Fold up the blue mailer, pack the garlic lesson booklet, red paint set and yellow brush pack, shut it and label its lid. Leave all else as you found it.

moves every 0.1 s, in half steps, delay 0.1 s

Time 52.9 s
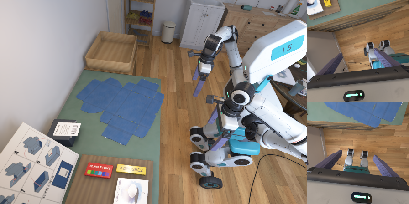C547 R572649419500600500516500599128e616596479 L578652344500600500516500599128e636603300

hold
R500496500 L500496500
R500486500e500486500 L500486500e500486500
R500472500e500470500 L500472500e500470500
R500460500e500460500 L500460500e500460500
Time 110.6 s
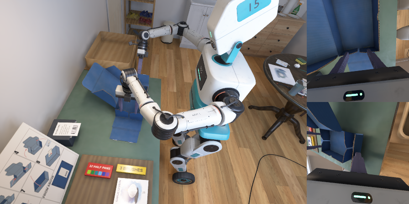C547 R492685479493583445510555583000e564625548 L481688399499600500599501488074e519621334

hold
hold
R498502498500500500540
R498502498500500500540
R498502500500500500540
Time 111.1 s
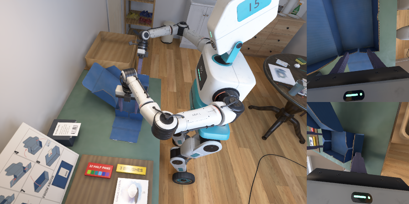C547 R492685478493583445510556582000e564625548 L481688399499600500599501488074e519622334

R498502500500500500540
R498502498500500498532
L506530496
R497502490500500500500 L506530496500500498500
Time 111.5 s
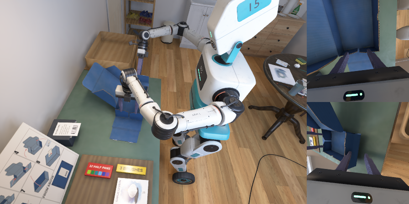C547 R492685478493583445510556582055e564625548 L481688399499600500599501488074e519622334

R494500454498500500500
R492500418496500500500
R489510409
R490518419
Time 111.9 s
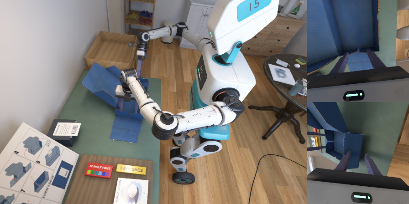C547 R491685467492582443510558581055e558626544 L481688399499600501599501488074e519622333

R491522433e462498471
R494522444504500500500e466494473
R495520466516500497500 Le500506500
R497520486530498496500
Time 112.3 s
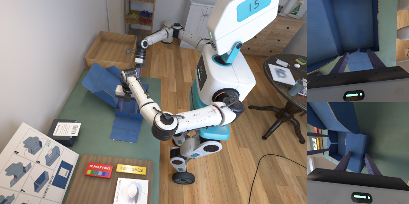C547 R489689453492583445511555583056e550625538 L481688399499600501599502488073e519621333

R498526496536498495500
R498530502538500495500
R498532504538500495500
R498530504536500495500
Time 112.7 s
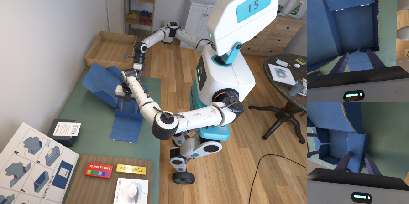C547 R489694453496595469512532594056e541620527 L481688399499600501599501488074e519621333

R499528508534500495500
R499522512532500498500
R499516518528500498500
R500510520522500496500
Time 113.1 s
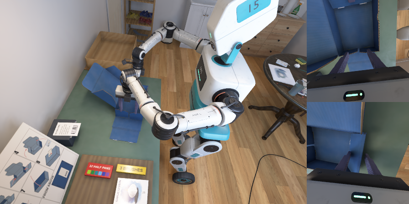C547 R489698455499600492512508599056e535617517 L481688399499600501599501488074e519621333

R499506514512500497500
hold
hold
hold
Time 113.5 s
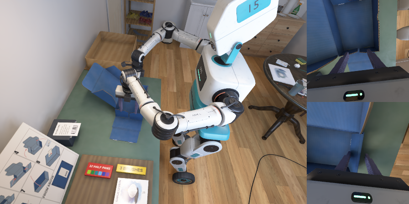C547 R490699457500600500512500599056e534616515 L481688399499600501599501488074e519621333

R498504500500500500460 L508526495498500496460
R498508500500500500460 L508524495498500496460
R498512500500500500460 L508520495498500496460
R498512502502500500464 L508516495
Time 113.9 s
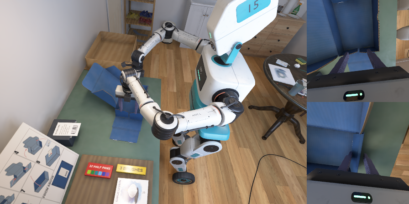C547 R490700456500600499512501599025e534617515 L482688399500600501599500488061e519621333

R499514508 L500512496498500500460
R500518504 L496502500500500500460
L499468508504496500500
L503436518508492501500
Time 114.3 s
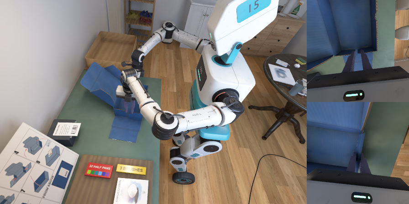C547 R489700457500600499513501599014e534617516 L483686399500600501599500489001e519620333

L509446535514486503500
R500520502502498500495 L514478551520478502500
L517498559522474502500
L517502561524474502500
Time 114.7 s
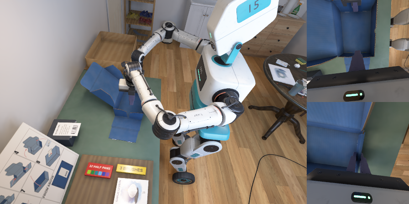C547 R489700457500600499513501599013e534617516 L486678409496599514600503504000e520619332

L517502561524474504500e502506494
L515500559524474504500
L515500559524476502500
L515502559524476502500
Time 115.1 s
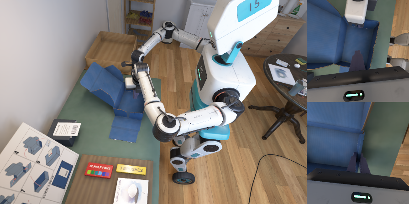C547 R489700457500600499513501599012e534616516 L490678422489595531597503524000e520621331

L515500559524474504500
L517500559524474504500
L515500559524476502500
L515500559524476502500
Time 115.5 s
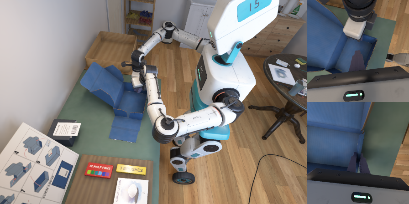C547 R489700457500600500513500599011e534616516 L494678435479587544590500543000e519625332

L512498557524474502500
L514500555524474502500
L514500555524474504500e492518527
L512504555524474504500
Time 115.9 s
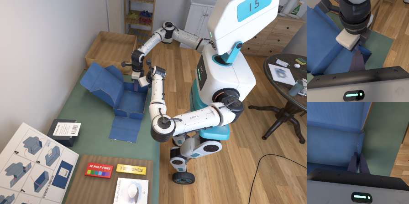C547 R489700457500600500513500599010e534616516 L498677448467578554580493559000e518629337

L510518549522478502500
L509542537516482503500
L503560518510490501500
L500566500
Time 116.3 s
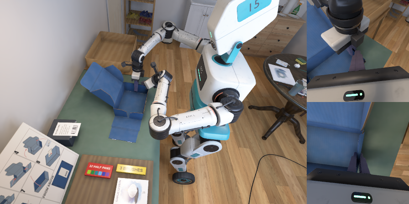C547 R489700457499600500513500599010e534616516 L500684456459570559573486567000e518639342

L495552492
hold
L495554492
hold
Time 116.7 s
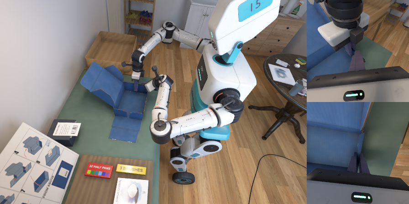C547 R489700457499600500513501599010e534616516 L500684456457566562573485566000e519642340

R500518496502500498506
hold
hold
R500514498
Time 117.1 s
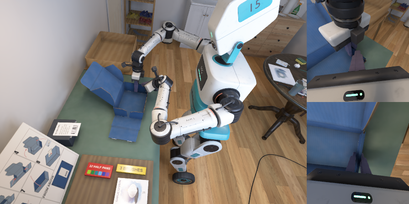C547 R490702457500600501513500599016e534617515 L500685456457566562573485567000e519643340

hold
hold
hold
L500514500490502495500
L500490502490504495500e489466513
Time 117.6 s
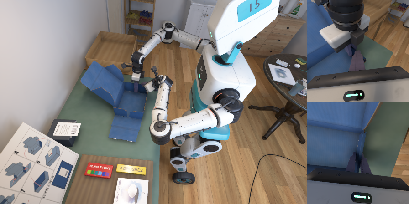C547 R490702457500600501513499599016e534617515 L500685455458567561573485567000e519642340

L502486506494504496500e491470511
Le496486506
L500496500
hold
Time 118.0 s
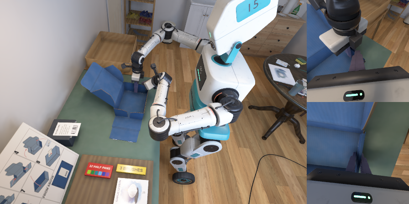C547 R490702457500600500513500599016e534617515 L500683456460570560574486566000e517638342

hold
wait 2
L498502498
hold
hold
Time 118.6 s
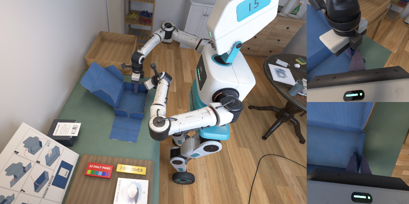C547 R490702457500600500513500599016e534617515 L500683456460570560574486566000e518638341

hold
L500508500500498500500
L500518500
L500538496
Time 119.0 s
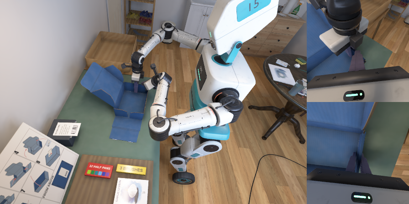C547 R490702457500600500513500599016e534617515 L500684456460570559574486566000e518639342

L499554492
L497560490496498496500
hold
R496504500 L500556494
